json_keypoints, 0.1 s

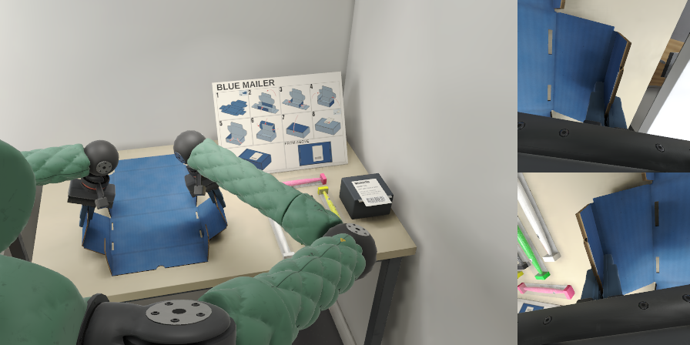R 863 -222 920, 8 -33 -94, -23 91 -34, 2. L 775 131 919, -9 33 -94, -23 91 34, 2. Base. Camera -293 -334 1880, 81 0 -59, 2 -100 2
{"right": {"points": [853.9, -182.4, 1032.9, 865.9, -232.2, 923.8, 860.9, -211.9, 916.2]}, "left": {"points": [785.1, 91.6, 1032.2, 772.3, 141.2, 923.1, 777.4, 120.9, 915.5]}, "base": [0.0, 0.0, 0.000]}

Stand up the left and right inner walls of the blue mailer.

{"right": {"points": [849.2, -167.0, 1049.2, 859.8, -210.3, 937.3, 855.1, -191.1, 931.3]}, "left": {"points": [788.3, 76.7, 1050.3, 777.3, 118.8, 938.0, 782.0, 100.2, 932.3]}, "base": [-0.1, 0.0, 0.000]}
